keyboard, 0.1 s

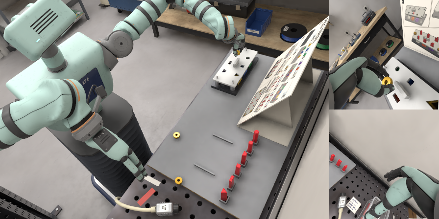R -175 499 255, 0 100 0, 76 0 -65, 81, tips 13 -10 103, 18 89 104, 3 89 105. L 187 741 859, -1 100 -2, -64 -2 -77, 18, tips 14 -24 104, 18 -55 105, 3 -56 105. Base. Camera 866, -14 78 62, 98 18 0

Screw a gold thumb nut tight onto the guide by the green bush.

L> d13 f4 w18 q6 x15
